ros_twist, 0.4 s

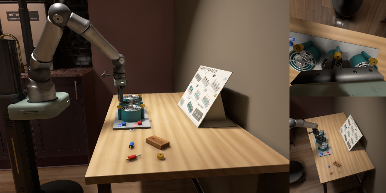R 494 -29 96, 0 0 -100, -29 96 0, 23. Camera 559 -1179 374, 7 97 -23, 100 -7 -2

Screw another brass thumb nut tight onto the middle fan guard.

twist: {linear: {x: 0.001, y: -0.002, z: 0.000}, angular: {x: 0.00, y: 0.00, z: -0.75}}
gripper: {position: 0.000}
